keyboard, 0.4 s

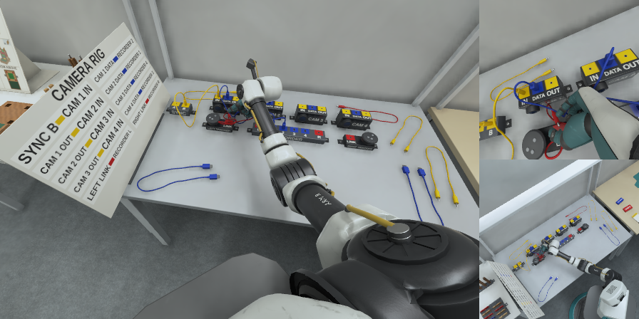R -11 550 664, -79 61 7, 48 53 70, 13, tips 15 27 125, 15 67 125, 6 43 74, -10 40 66, -21 39 60. Base. Head -29 50. Camera 1403, 2 80 60, 100 -3 0

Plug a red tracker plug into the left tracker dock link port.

> r1 w2 k3 e3 j2 x1
